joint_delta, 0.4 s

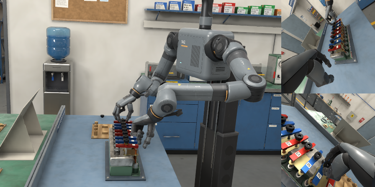R joints 0 35 -50 123 -13 -81 69, 433 -121 176, 0 -1 -100, 98 -19 0, 22, tips 17 28 122, 25 64 124, 6 69 124, -14 43 56. L joints 15 64 -24 103 90 -58 -60, 539 300 217, 17 4 -98, -25 97 0, 13, tips 16 -26 123, 25 -67 125, 6 -43 74, -13 -40 67. Torso joints 892. Base. Camera 1128 1418 719, -44 -87 -23, -89 44 5

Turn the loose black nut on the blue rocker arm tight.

R504590510535599624374501t499499500i500500500m500499500r500500501 L499500500500500500500501t500500500i500500500m500500500r500500500 B500500500
